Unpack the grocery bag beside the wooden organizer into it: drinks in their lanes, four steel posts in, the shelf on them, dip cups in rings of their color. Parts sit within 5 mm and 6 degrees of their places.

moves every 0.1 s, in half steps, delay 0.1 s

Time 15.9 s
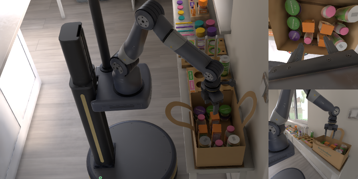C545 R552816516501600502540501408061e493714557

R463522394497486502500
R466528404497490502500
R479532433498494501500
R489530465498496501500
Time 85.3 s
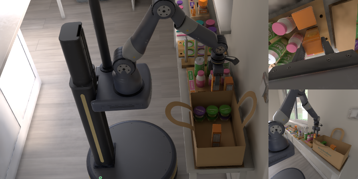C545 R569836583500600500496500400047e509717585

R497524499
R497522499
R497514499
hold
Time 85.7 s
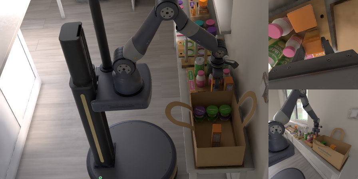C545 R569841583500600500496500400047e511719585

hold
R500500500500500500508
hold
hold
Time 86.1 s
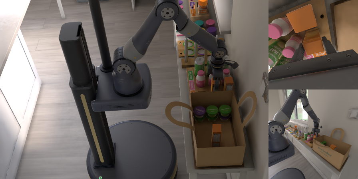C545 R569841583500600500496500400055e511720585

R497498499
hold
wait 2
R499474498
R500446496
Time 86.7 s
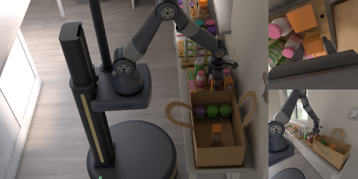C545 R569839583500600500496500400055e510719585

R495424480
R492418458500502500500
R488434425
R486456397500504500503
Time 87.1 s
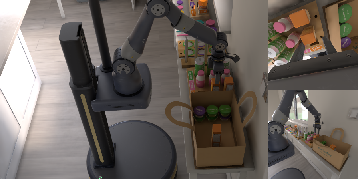C545 R568824577500600500496500400055e502714583

R483478380
R482492378500504500500
R483498377500504500500
R482502376500504500500
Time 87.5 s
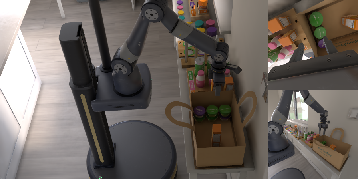C545 R564820551500600500493501400058e498712574

R481506374498504501500
R482510376498504501500
R485518384500504500500
R485528393500504500500
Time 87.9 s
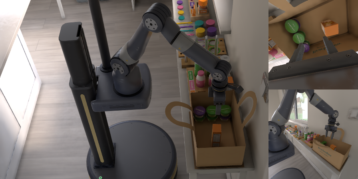C545 R560822520500600501490501401058e501718558

R488534425
R493534460497502499500
R497520488
R499506498
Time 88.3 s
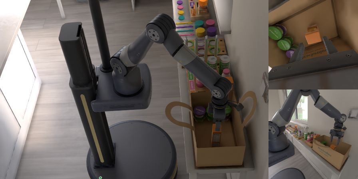C545 R559829509500600501488501401058e503722552

hold
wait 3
R499500503
hold
R499498503
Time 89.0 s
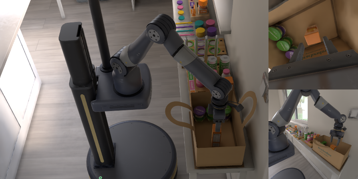C545 R559829509500600500488500401058e503722551

hold
hold
R498516501
R498534501
R500546500
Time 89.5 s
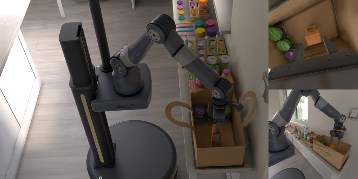C545 R559832509500600500488500401058e504724550

R500548500
R498538501
R498524501
R498512501
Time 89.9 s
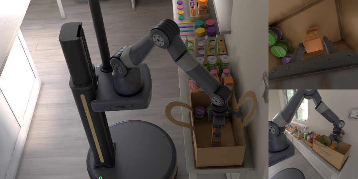C545 R559840509500600500488500401058e507727548

hold
hold
R498498501500500500488
hold
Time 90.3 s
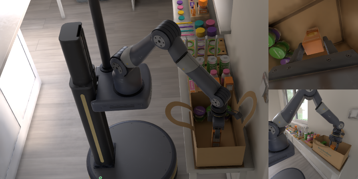C545 R559842509500600500488500401058e508728548

hold
hold
R500498500500500500497
hold
hold
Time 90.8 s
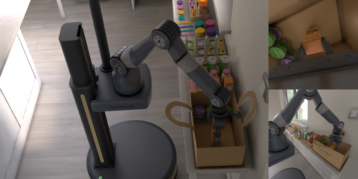C545 R559842509500600500488500401047e508728548

hold
R498472501
R498442501
R498408508
R496390521
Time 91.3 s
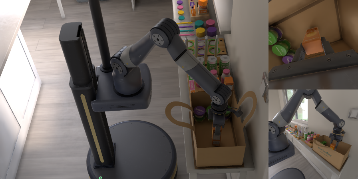C545 R559836509500600500488500401047e506725550

R495388547500498500500
R492398572500496500500
R490416594500496500500
R490436608500496500500
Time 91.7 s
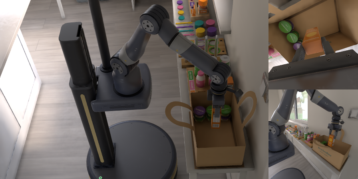C545 R558810521500600500490500401047e493712564

R489452618500494500500
R487464624500494500500
R487476626500496500500
R488486628502496499500
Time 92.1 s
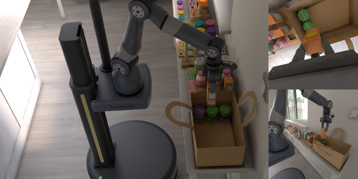C545 R556801548500600499494499400047e483706577

R488502625502494499500
R489522623501494502500
R492554605501496502500
R494582580502496499500
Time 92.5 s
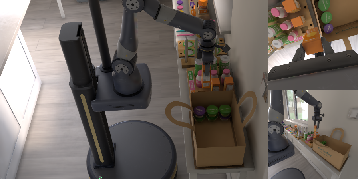C545 R553803575500600500498500400047e480704585

R495604547
R496612521
R499590505
R498558501
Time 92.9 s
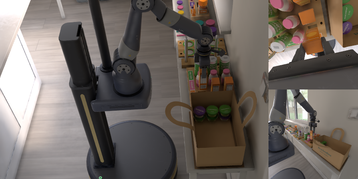C545 R552826584500600500499500400047e492709586

R499528498
hold
hold
R497498499
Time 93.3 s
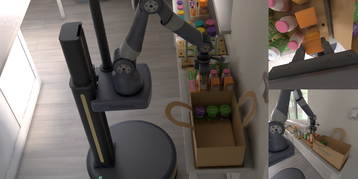C545 R552831584500600500499500400047e495710585

R497500499
R497502499
R497506499
R497512499
R499518498
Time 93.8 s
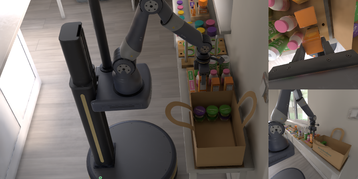C545 R552833584500600500499500400047e496710585

R500522500
R500524500
R497524499
R497522499
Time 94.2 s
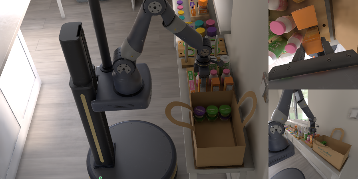C545 R552837584500600500499500400047e499712585

R497514499
hold
hold
R499500498500500500508
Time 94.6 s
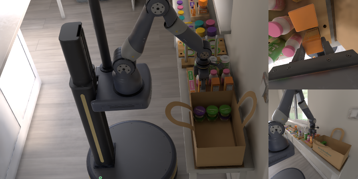C545 R552841584500600500499500400047e502713585

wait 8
R499500498
hold
hold
hold
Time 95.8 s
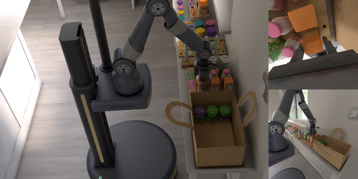C545 R552841583500600500499500400055e502713585

R498476501
R499450503
R495420515
R492406533500500500496
R486412562
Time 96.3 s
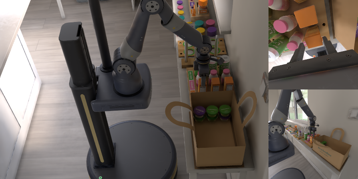C545 R552831585500600500499500400055e494709586

R480430588500500500493
R478450604
R476460609501500502496
R476466612
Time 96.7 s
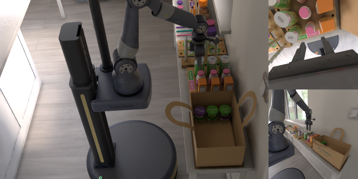C545 R547814606501600500499500400044e479704592

R477468614500500500497
R477472614
R477476614501500502497
R477484611
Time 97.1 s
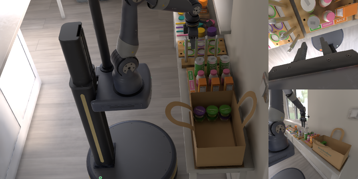C545 R542807631500600499499499400038e477704598

R479494603
R483508573502500499500
R489518541
R496516516
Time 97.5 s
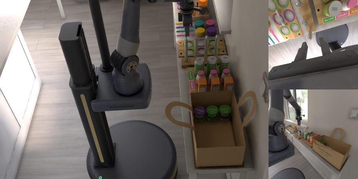C545 R537806650500600499499499400038e479706605

hold
hold
hold
hold
hold
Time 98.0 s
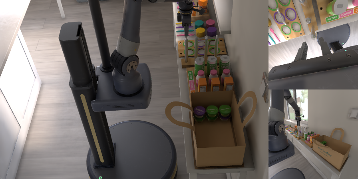C545 R537808651500600500499500400038e480706605

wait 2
R499516498
R499536498
R499550498
R499556498
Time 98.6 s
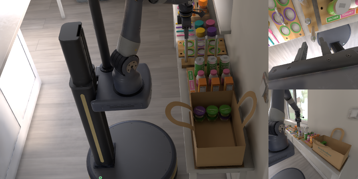C545 R537815651500600500499500400038e483708608

R498560497
R499554498
R499540498
R499526498
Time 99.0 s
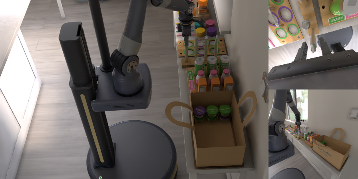C545 R537827651500600500499500400038e488711612

R499512498
hold
hold
R499498498500500500474
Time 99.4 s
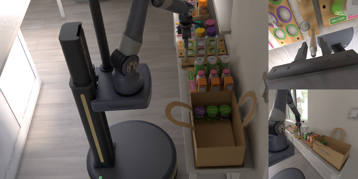C545 R537828651500600500499500400038e489711613

hold
hold
hold
hold
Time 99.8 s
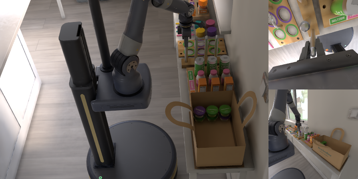C545 R537828651500600500499500400017e489711613

hold
R499498498500500500492
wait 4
R501476497
R501448497
R501416495
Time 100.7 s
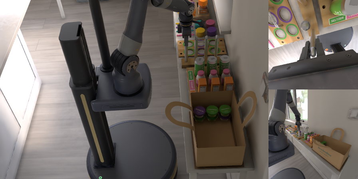C545 R537825651500600500499500400017e488711612

R505394485
R516392465
R528402442
R540418423
